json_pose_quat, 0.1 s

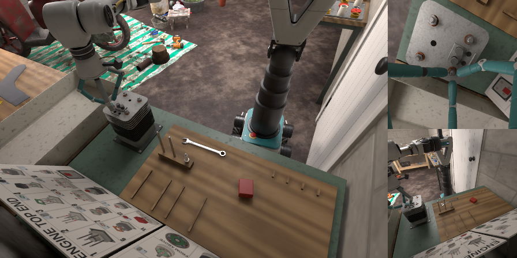R 523 -532 163, 0 0 -100, 97 -25 0, 17, tips 0 -15 167, 13 8 167, -13 8 167. Base. Camera 905 -74 662, -57 -25 -78, -32 94 -7
{"arm": {"position": [0.523, -0.532, 0.163], "rotation": [0.001, -0.791, -0.612, -0.001], "gripper": 0.017, "thumb": [0.000, -0.015, 0.167], "index": [0.013, 0.008, 0.167], "middle": [-0.013, 0.008, 0.167]}, "base": [0.000, 0.000, 0.000]}

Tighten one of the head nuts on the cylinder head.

{"arm": {"position": [0.523, -0.534, 0.143], "rotation": [0.001, -0.781, -0.624, -0.002], "gripper": 0.018, "middle": [-0.013, 0.008, 0.168]}}
